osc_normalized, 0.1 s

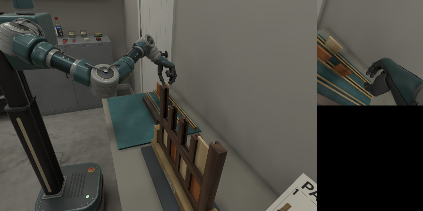R 646 -60 181, 4 -27 -96, 99 15 0, 20, tips 15 29 124, 24 64 125, 6 64 126, -10 40 66, -21 40 59. Base. Camera 425 -944 571, 17 85 -51, 98 -19 1

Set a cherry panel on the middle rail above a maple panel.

[0.006, 0.092, -0.072, 0.013, 0.007, -0.012, 0.56, 0.000, 0.000, 0.000, 0.000, 0.000, 0.000, 0.000, 0.000, 0.000, 0.000, 0.000, 0.000, 0.000, 0.000, 0.000, 0.000, 0.000, 0.000]
